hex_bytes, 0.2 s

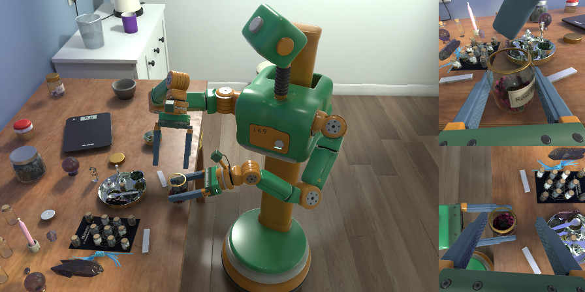R -140 666 752, -10 79 -61, -98 2 18, 76. L -137 754 735, -96 26 -2, -2 1 100, 60. Camera 812, 0 63 78, 100 1 0

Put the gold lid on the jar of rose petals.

72F9CC73875A7D58D80DE800800800800800800600
